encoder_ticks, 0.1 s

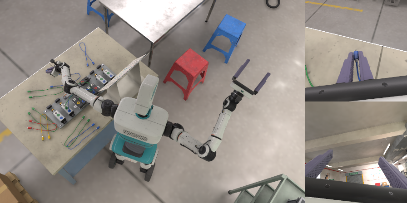R joints 38 144 -17 104 -15 -25 -14, 382 -534 861, 74 -25 63, -13 -96 -23, 128. L joints 79 80 -116 49 58 -43 -87, 320 911 58, 1 74 -68, 100 4 6, 14. Torso joints 388. Base. Camera -581 -115 1995, 44 5 -90, 31 -94 10
2482,3688,1851,3227,1872,1767,1889,128,2945,2963,723,2607,2708,1555,1062,14,388,0,0,2048

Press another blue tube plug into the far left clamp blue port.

2483,3688,1851,3226,1872,1768,1889,128,3060,3055,817,2697,2759,1444,954,0,388,0,0,2048
